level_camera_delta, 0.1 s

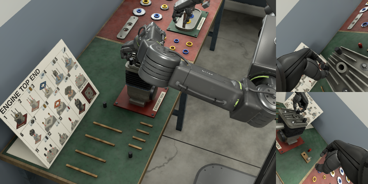R 186 882 1243, 0 100 0, -99 0 13, 15, tips 13 20 104, 13 58 105, 5 37 62, -8 34 55, -18 33 50. L -21 917 1033, -3 100 -1, 82 2 -58, 10, tips 12 -23 104, 13 -55 105, 6 -37 62, -8 -34 56, -18 -33 50. Base. Camera 1954, 0 73 68, 100 -1 0

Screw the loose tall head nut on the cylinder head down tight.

R500500500500500500499t499500500i499500500m500500500l500500500 L499500501501501497504t500503500i500497500m500500500r500500499l500499500 B500500500
